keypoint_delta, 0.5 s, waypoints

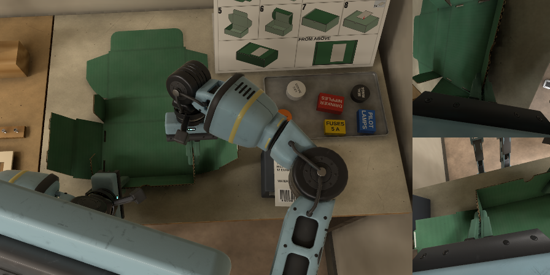R -43 917 272, 1 86 -51, -100 -1 -5, 2. L -209 949 222, 14 83 54, 5 54 -84, 3. Base. Camera 978, -1 94 33, 100 1 0

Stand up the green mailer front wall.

R500500500518501501482500499 L500500500500498504500503496 B499500500
